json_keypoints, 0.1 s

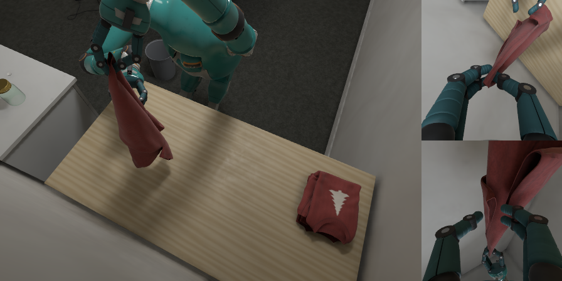R 564 39 322, 83 55 11, -51 82 -25, 30, tips 0 -24 145, 12 23 146, -12 23 146. L 607 110 558, 57 -22 -79, -46 71 -53, 0, tips 0 6 143, 12 -7 145, -12 -6 145. Base. Camera 847 457 950, -40 -19 -90, -44 90 1
{"right": {"points": [464.9, -27.1, 308.3, 577.2, 17.8, 328.1, 551.6, 59.3, 315.7], "thumb": [0.0, -24.1, 145.0], "index": [11.5, 23.5, 146.3], "middle": [-11.5, 23.3, 146.4]}, "left": {"points": [539.0, 136.6, 652.9, 602.3, 116.9, 552.3, 611.5, 102.7, 562.9], "thumb": [0.0, 5.5, 143.1], "index": [11.5, -7.0, 145.3], "middle": [-11.5, -6.2, 145.4]}, "base": [0.0, 0.0, 0.000]}

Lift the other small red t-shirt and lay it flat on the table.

{"right": {"points": [480.2, -11.3, 305.4, 593.6, 29.7, 328.2, 568.5, 73.4, 315.5], "thumb": [0.0, -25.2, 144.9], "index": [11.5, 23.9, 146.7], "middle": [-11.5, 24.3, 146.3]}, "left": {"points": [538.9, 136.8, 653.0, 602.2, 117.0, 552.5, 611.4, 102.8, 563.1], "thumb": [0.0, -1.6, 139.7], "index": [11.5, -0.7, 143.1], "middle": [-11.5, 0.0, 142.9]}}
